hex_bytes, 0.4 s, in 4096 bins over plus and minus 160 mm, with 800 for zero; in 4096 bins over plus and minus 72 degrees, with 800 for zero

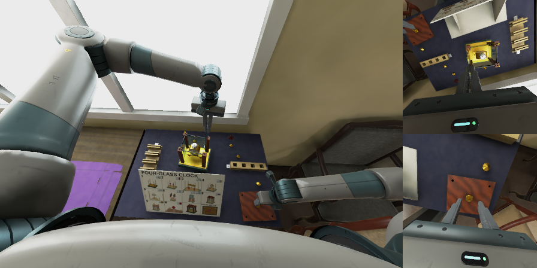R 310 769 115, 0 100 0, 100 0 3, 50. L 27 505 391, -1 100 0, -98 0 22, 5. Base. Camera 1635, 0 81 58, 100 0 0

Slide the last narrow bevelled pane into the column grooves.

8008008008008008009B3808804876800800800FFF800800800
